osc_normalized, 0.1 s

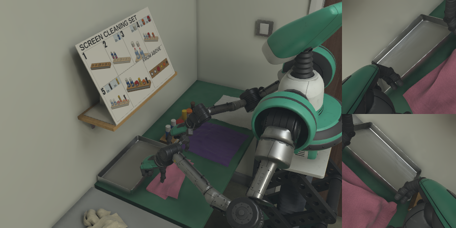R 459 131 84, -2 0 -100, 99 13 -1, 50, tips 15 14 124, 24 80 126, 6 80 125, -10 40 67, -21 39 60. L 461 323 83, -1 0 -100, -99 15 1, 50, tips 15 -14 124, 24 -79 125, 6 -80 125, -10 -40 66, -21 -39 59. Base. Camera -90 1070 1029, 43 -70 -57, -87 -49 -5

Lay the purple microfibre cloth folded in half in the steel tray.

[0.000, 0.000, 0.000, 0.000, 0.000, 0.000, -0.05, 0.000, 0.000, 0.000, 0.000, 0.000, 0.000, 0.000, 0.000, 0.000, 0.000, 0.000, 0.000, 0.000, 0.000, 0.000, 0.000, 0.000, 0.000, 0.000, 0.000, 0.000, -0.04, 0.000, 0.000, 0.000, 0.000, 0.000, 0.000, 0.000, 0.000, 0.000, 0.000, 0.000, 0.000, 0.000, 0.000, 0.000, 0.000, 0.000, 0.000]
